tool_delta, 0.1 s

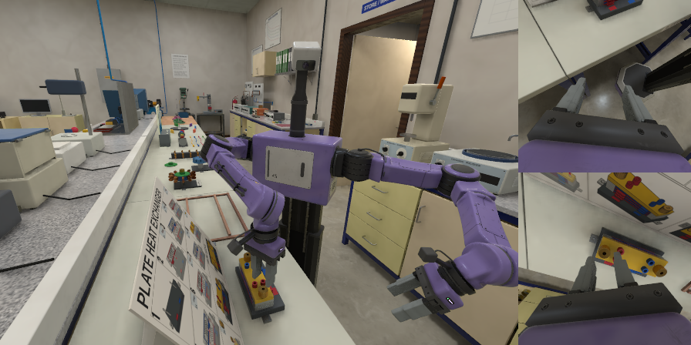R 20 456 488, 0 100 0, -77 0 63, 34. L 343 473 432, -63 74 23, 35 1 94, 67. Base. Camera 1505, 1 33 94, 100 -2 0

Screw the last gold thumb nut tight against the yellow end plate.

R485517476500500500540 L500500500 B500500500
